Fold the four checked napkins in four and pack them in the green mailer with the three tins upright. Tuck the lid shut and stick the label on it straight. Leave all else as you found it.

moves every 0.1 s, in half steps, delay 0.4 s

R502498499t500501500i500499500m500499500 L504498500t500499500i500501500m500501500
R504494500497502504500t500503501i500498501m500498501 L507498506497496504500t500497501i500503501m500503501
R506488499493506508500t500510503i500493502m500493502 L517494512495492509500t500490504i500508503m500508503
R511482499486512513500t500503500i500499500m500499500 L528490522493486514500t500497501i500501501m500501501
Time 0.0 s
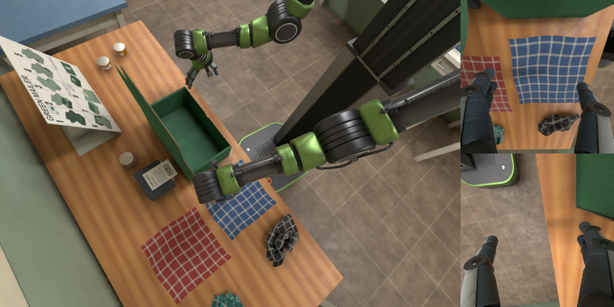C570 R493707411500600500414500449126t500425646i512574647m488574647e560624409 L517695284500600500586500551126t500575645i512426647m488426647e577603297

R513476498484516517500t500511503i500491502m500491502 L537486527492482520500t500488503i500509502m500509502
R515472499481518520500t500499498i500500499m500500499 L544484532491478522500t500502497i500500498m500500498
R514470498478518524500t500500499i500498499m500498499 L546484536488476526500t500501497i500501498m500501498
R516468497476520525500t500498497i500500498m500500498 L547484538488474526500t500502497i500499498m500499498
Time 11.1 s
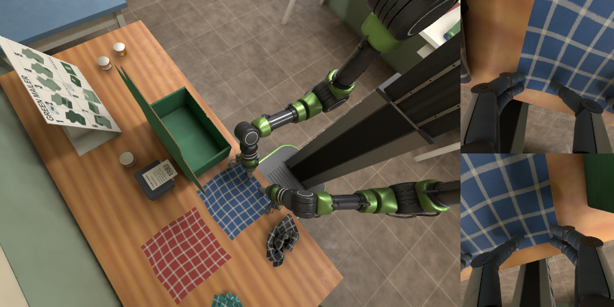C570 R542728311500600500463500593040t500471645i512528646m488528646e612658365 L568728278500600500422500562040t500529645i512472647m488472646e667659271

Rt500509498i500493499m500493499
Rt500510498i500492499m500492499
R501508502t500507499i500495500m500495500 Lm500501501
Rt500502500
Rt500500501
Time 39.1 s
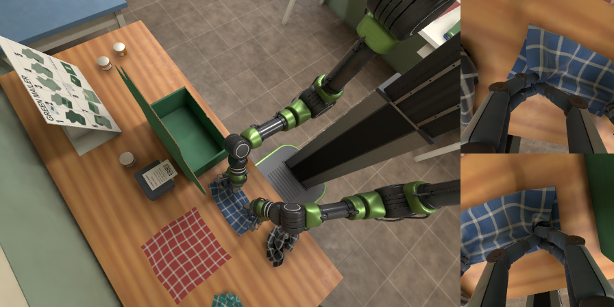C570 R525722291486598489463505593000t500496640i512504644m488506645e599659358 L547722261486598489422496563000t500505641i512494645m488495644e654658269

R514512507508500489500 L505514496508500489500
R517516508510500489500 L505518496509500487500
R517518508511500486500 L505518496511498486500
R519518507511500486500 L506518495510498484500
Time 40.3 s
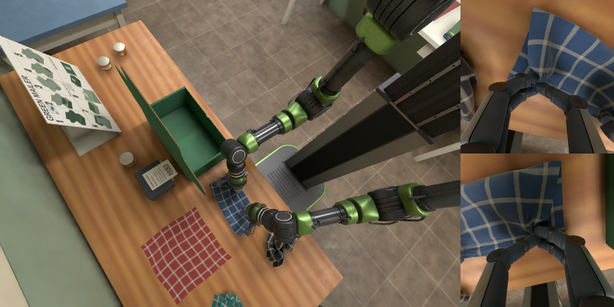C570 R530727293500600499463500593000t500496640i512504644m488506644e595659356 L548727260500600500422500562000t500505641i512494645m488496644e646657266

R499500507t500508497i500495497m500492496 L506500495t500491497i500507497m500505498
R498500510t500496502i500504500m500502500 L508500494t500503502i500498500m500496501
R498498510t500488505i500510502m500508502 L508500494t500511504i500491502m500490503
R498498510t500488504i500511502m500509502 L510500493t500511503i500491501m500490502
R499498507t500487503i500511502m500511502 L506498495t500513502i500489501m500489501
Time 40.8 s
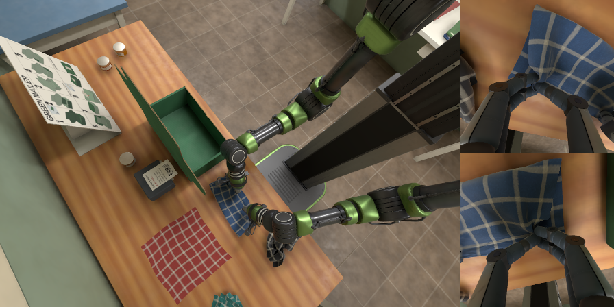C570 R530727294500600500463500593000t500496641i512504644m488506645e595659356 L549727260500600500422500562000t500505641i512494645m488495644e646657266

R499498507t500494501i500506501m500506501 L506498495t500506501i500495501m500495501
R499500507t500494500i500506500m500506500 L507498497t500505500i500494500m500494500
Ri500504500m500504500 L507500497t500504500i500495500m500495500
R501498506t500495500i500505500m500505500 L507500497t500505500i500495500m500495500
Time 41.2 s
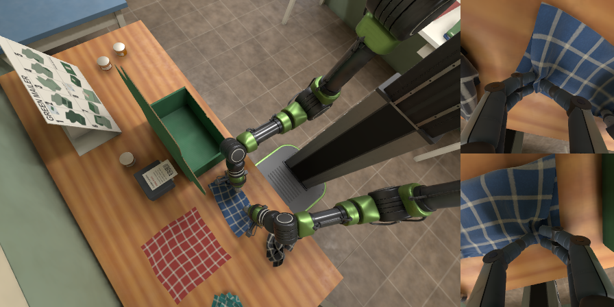C570 R529727295500600500463500593014t500484645i512515646m488514646e596659356 L550727259500600500422500562014t500516645i512486646m488485646e647657266

R501498506i500504500m500504500 L507500497i500496500m500496500
R499498507t500496500i500505500m500505500 L507498497t500504500i500495500m500496500
R499498507t500496500i500504500 L507498497t500504500m500496500
R499498507t500495500i500505500m500505500 L507498497t500505500i500495500m500495500
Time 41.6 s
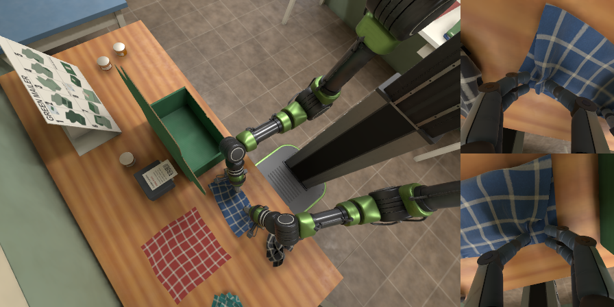C570 R529727296500600500463500593025t500478645i512520646m488520647e596659356 L551727258500600500421500562026t500522645i512479647m488479646e648657266

R499498507 L507498497t500503500
Rt500498500
Rt500498500i500502500m500502500 L504496498t500502500i500498500m500498500
R501486502 L502486499
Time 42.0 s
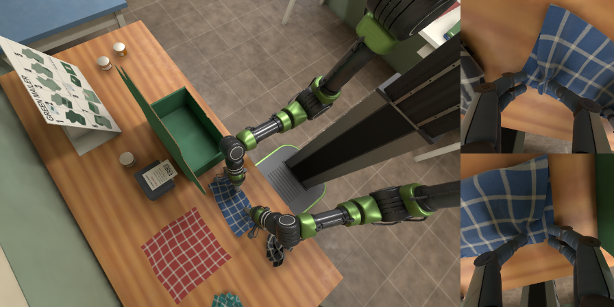C570 R528727297500600500463500593035t500473645i512525647m488525647e596659357 L552727258500600500421500562036t500527646i512475647m488474647e649657266

R501472502t500498500i500503500m500503500 L502472499t500503500i500497500m500497500
R501460502t500498500 L502462499t500502500m500498500
R503458501t500497500i500503500m500503500 L503458501t500503500i500497500m500497500
R503458501 L503458501t500502500
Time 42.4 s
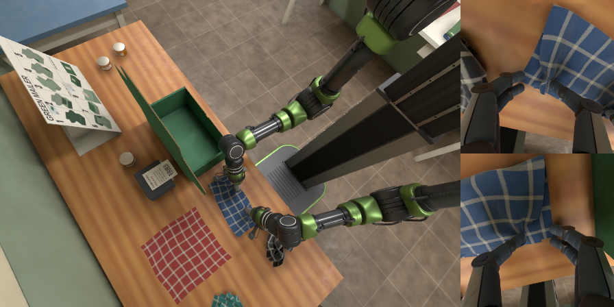C570 R528727298500600500463500593041t500470645i512528647m488528647e596659357 L552727257500600500421500562041t500530646i512472647m488472647e649657266

R503458501t500497500i500503500m500503500 L502458499t500503500i500497500m500497500
R500456500i500502500 L502456499t500502500i500498500
R501456502t500497500i500503500m500503500 L504456498t500503500i500497500m500497500
R501456502t500498500 L504456500t500502500
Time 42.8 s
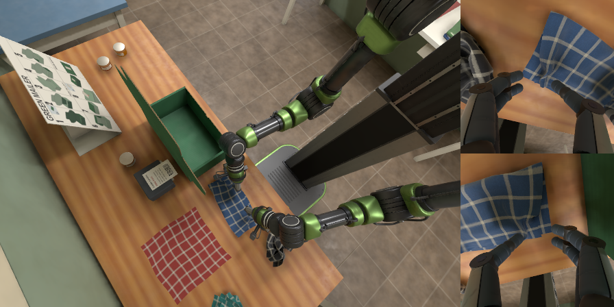C570 R528720298500600500463500593046t500468645i512531647m488531647e597659357 L552720257500600500421500562047t500532646i512469647m488469647e650657267

R501460502 L503460501
R503472501 L503472501
L503484501
hold
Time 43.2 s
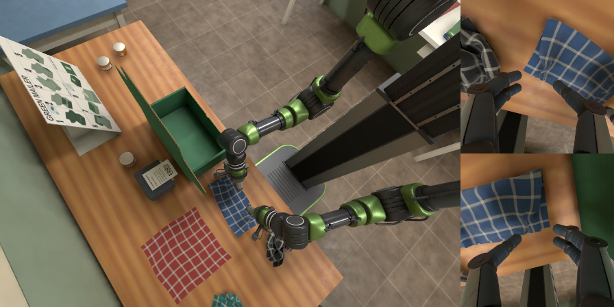C570 R528713298500600500463500593052t500465645i512534647m488534647e597659357 L552713257500600500421500562052t500535645i512466647m488466647e651657267

hold
hold
hold
hold
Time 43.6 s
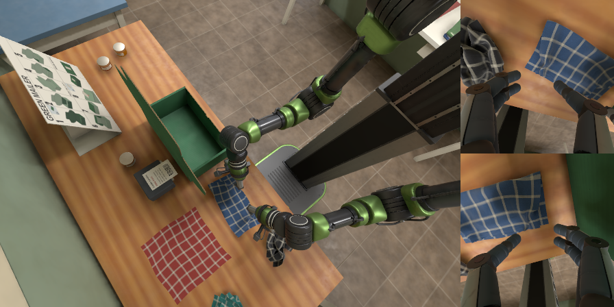C570 R528710298500600500463500593053t500465645i512534647m488534647e597659357 L553710257500600500422500562053t500535645i512466647m488466646e651657267

R502498499
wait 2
R503502496499498498500t500502500i500498500m500498500 L499502503501502502500t500498500i500502500m500502500
R506506493497494499500t500509499i500494499m500493499 L495506504t500491498i500507499m500506499
R507510488495488498500t500502500i500499500m500498500 L493512508504504503500t500498500i500502500m500501500
R509512487492486497500t500511498i500491499m500491499 L492514511506506504500t500490498i500508499m500508499
R510514484492484497500t500502500i500498500m500497500 L491516513507506506500t500498501i500502501m500502501
R511516481491482495500t500504500i500496500m500495500 L488516512508506507500t500496501i500504501m500504501
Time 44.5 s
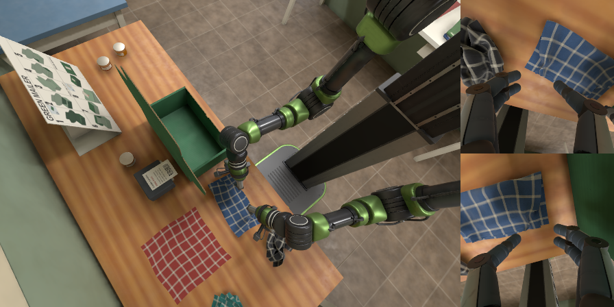C570 R528710298501600499462501592049t500467645i512533646m488532647e596659357 L552710257499600500422499562049t500533645i512468647m488467646e650657267

R513518481491480495500t500502501i500496500m500497500 L487516515508506507500t500498501i500504500m500504500
R512518479491480495500t500504500m500496500 L487518515508506507500t500495499i500505499m500505499
R513520481491480495500t500502500i500498500 L489520514508508507500t500484495i500513497m500513497
R512520479491480495500t500504500i500496500m500496500 L489522514508508507500t500496500i500505500m500504500
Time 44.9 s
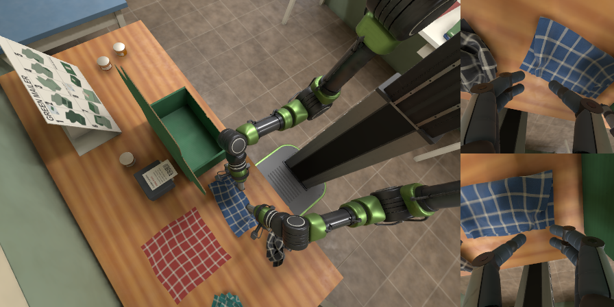C570 R529713295502600495454505589037t500473645i512528646m488527646e595659356 L550713259497600504424495565038t500527645i512472647m488472647e649657266

R511522481491480495500t500504501i500497501m500496501 L488522512508506507500t500498502i500503501m500503501
R509522482491482495500i500496501m500496501 L490522511507506506500t500502502i500500501m500499501
R510524484492484497500t500504500i500496500m500495500 L492522511507506506500t500489496i500509497m500509497
R507522488495488498500t500506500i500495500m500494500 L492522511t500495500i500505500m500504500
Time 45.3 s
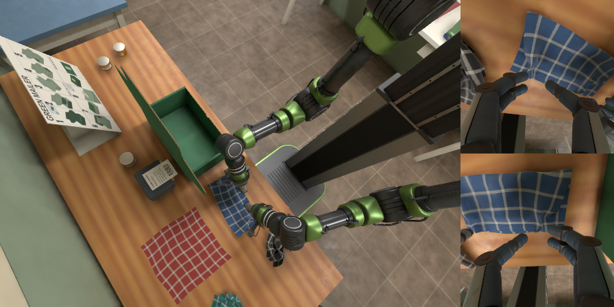C570 R531716291506599491444511582030t500476645i512524646m488523646e593658355 L548716262493599509427489568018t500517643i512482645m488481645e648657266

R506522490495490498500i500495500m500494500 L494522507504504503500m500503501
R506522495t500504500i500495500m500496500 L496522506i500501502m500501502
R505526497497496499500t500503499i500498499m500497499 L499526503i500500501m500500501
R503528501t500507497i500495498m500494498 L503528501501500502500t500494497i500505498m500505498
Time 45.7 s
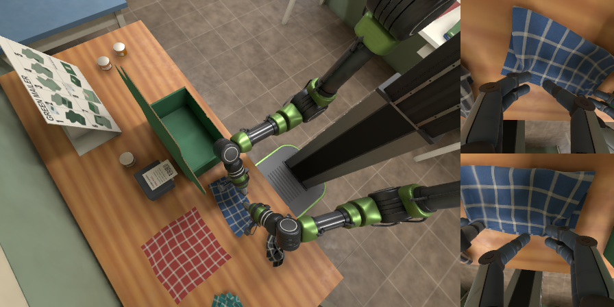C570 R533720288509599487437516576020t500482646i512519647m488517647e590658353 L546720263491599513430484569010t500513643i512486645m488485645e647657265

R501526502t500501500i500498500m500499500 L504526498t500500501i500501500m500502500
R499522503t500499501 L505522497t500501501
R496514506501500502500m500502501 L506514495
R494506510504500503500 L507506492497500499500
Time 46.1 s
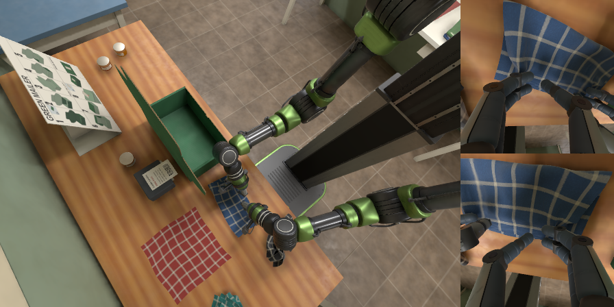C570 R533725287511598486435518574010t500487645i512515646m488513646e589658352 L545724264490599514431483570011t500514645i512487646m488485646e645656265

R491500518504500505500 L511502486496500497500
R489500523507500506500m500502500 L514500482494500496500i500499500
R485500529510500506500 L518500476493500494500
R482500533511500508500m500503501 L518500474490500494500
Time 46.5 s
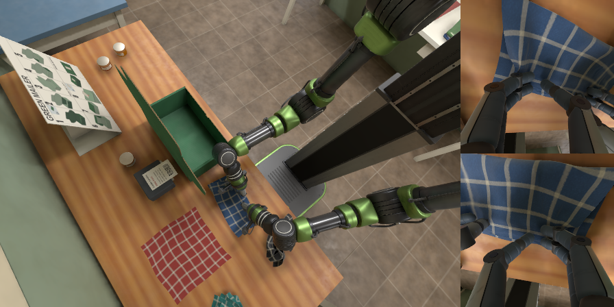C570 R533728288510599486435517574009t500486646i512513646m488511646e588658352 L546727263490599514431483570010t500514646i512488647m488487647e645656265

R480498534511500508500 L521500470490500494500
R480500536511500508500 L522500467489500492500
R480500536513500509500m500503501 L522498467489500492500i500498501
R481500535513500509500 L521498466489500492500m500498501
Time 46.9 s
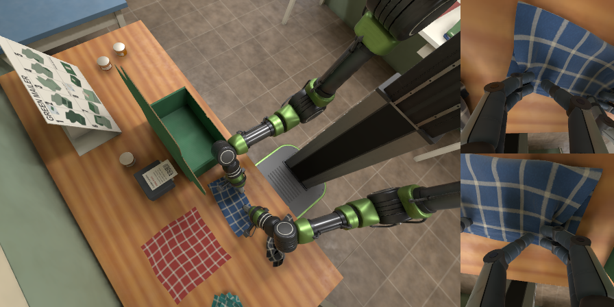C570 R530728293507599491434511574009t500486646i512513646m488511646e589658352 L548728260493599510430488570010t500514646i512488646m488487646e646656265

R484498532511500508500 L522500467490500494500m500497501
R487498528510500506500 L520500468493500494500m500499500
R491498522507500506500 L519498471494500496500
R495498518t500497500i500503501m500502500 L516496473t500503500i500498500m500498500
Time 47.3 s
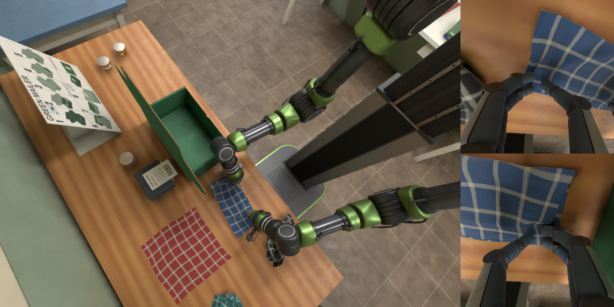C570 R526728299502600498434503575011t500485646i512513646m488513647e589658353 L552728254497600504430495571010t500514646i512487647m488488646e647657264

R501488511504500503500i500503500 L515488475
R503474505t500496500i500504500m500502500 L512478479t500503500i500497500m500497500
R505454502t500497500i500504500m500503500 L510462480t500503500i500496500m500496500
R504440500t500497500 L508452480t500503500
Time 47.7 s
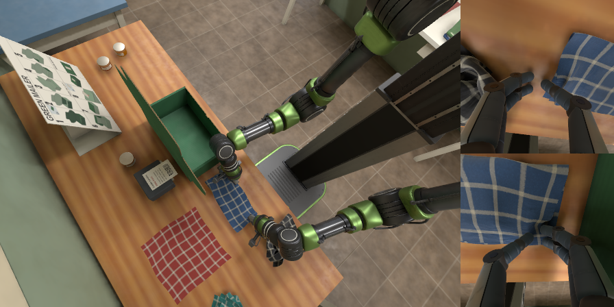C570 R524728303499600502434498575012t500485646i512514647m488515647e589658354 L555728249500600500430499571012t500515646i512486647m488486647e648657264

R504438500t500496500i500504500m500504500 L508450483t500505500i500495500m500495500
R504444500 L507456488
R504462500 L505470491
hold
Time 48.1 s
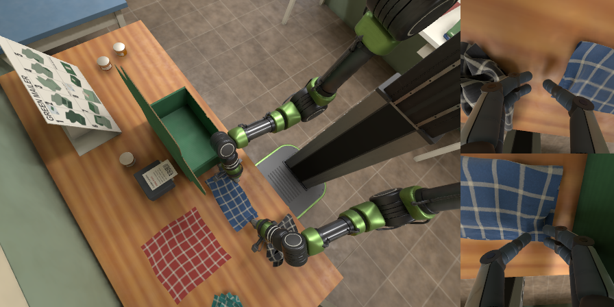C570 R524722303498600503434496575020t500481646i512518647m488518647e591658354 L556723245499600500430499571019t500519646i512482647m488482647e649657264

hold
hold
L503498501
hold
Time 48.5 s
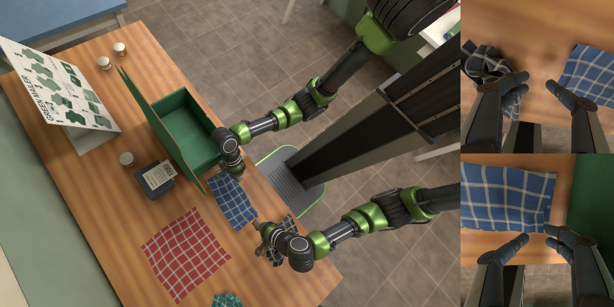C570 R525714303498600503434496575026t500478646i512521647m488521647e591658354 L557717243500600500430500571027t500523646i512479647m488479647e649657264

R503500496t500498500i500502500m500502500 L499498498500498500500t500501500i500499500m500499500
R505502487500502500500 L493494494500496500500
R506502475500504500500t500496500i500504500m500504500 L485490487498492501500t500502500i500497500m500497500
R506502466498506501500 L479488483498488501500m500498500
R508502461498508501500t500496500i500505500m500505500 L475486481499486503500t500503500i500497500m500497500
R508504456497510499500 L473484480499484503500
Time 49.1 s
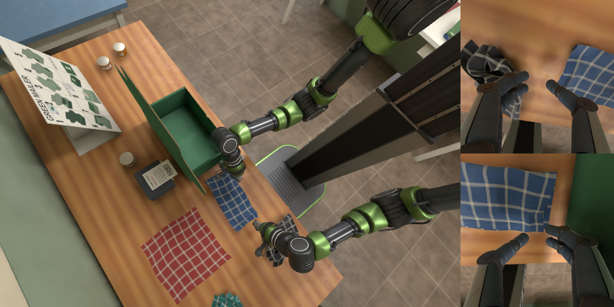C570 R525715303498600503434496575028t500477646i512522647m488522647e591658354 L556717243500600500429500570028t500523646i512478647m488478647e649657263

R511504453497510499500t500496500i500504500m500504500 L469484477499484503500t500503500i500497500m500497500
R510506451499510498500i500503500 L468482475499482503500
R511506448500510500500t500496500i500504500m500504500 L466480474499482503500t500503500i500497500m500497500
R509506449498510501500 L465480472499480503500
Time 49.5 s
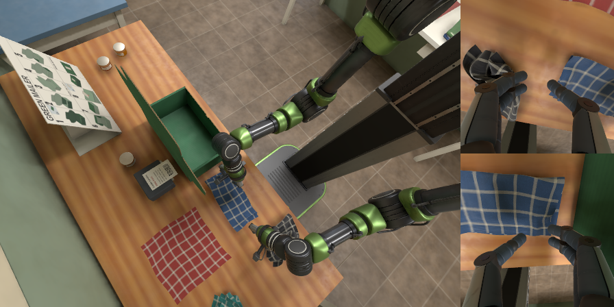C570 R526715296498600503437497578037t500473646i512527647m488527647e590658353 L552715240499600500424499565034t500526646i512475647m488475647e646656262

R510506451498510501500t500496500i500504500m500504500 L462480471497480504500t500503500i500498500m500497500
R509506454498510501500 L462478471498480505500
R509508458498508501500t500495500i500504500m500504500 L462480471498480505500t500502500i500497500m500497500
R509508463498508501500 L462480471497480504500
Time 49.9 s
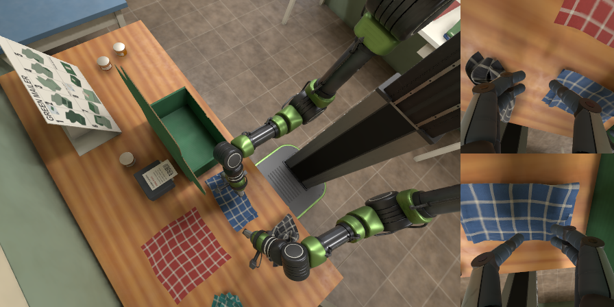C570 R527716288499600502442497581045t500469646i512530647m488530647e588658351 L547712236498600499418499557040t500529646i512472647m488473647e642655260

R506508471t500496500i500505500m500505500 L462480471499480503500t500503500i500497500m500497500
R506508480499504498500 L463478473499480503500
R503512488 L465480472499480503500t500503500i500497500m500497500
R504516494 L466480474497480504500
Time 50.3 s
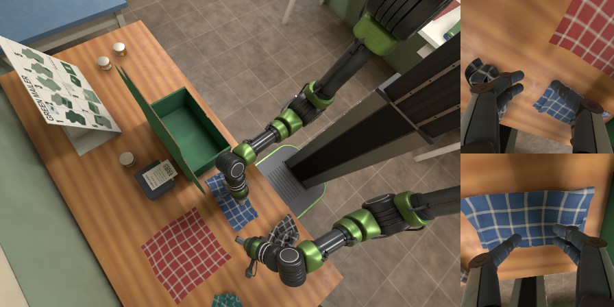C570 R528718281499600502446498584053t500464646i512534647m488534647e587657349 L540709231496600498412497547044t500531646i512470647m488470647e637653258

R502520499 L468482475497482504500t500503500i500497500m500497500
R503524501 L470482479497484504500
R503528501 L475484479499486503500t500503500i500497500m500497500
R503530501 L476486482499486503500
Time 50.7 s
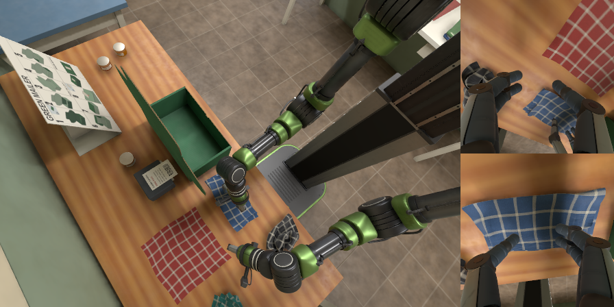C570 R529720278500600502447498585058t500462646i512537647m488537647e586657347 L534706226495600497407497536050t500534646i512467647m488467647e632651256

R501528502 L479486483499488503500t500503500i500497500m500497500
R501522502 L483490488499490503500
R501516502 L489492492
hold
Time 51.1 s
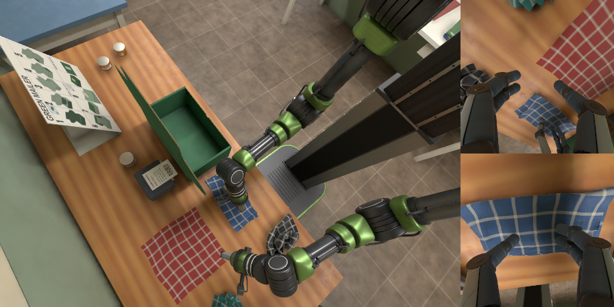C570 R529725278500600502447498585059t500462646i512538647m488537647e586657347 L528703222494600495404495528055t500537646i512465647m488464647e628649254

L499496498
Rt500499500
Rm500500499
Rt500499499
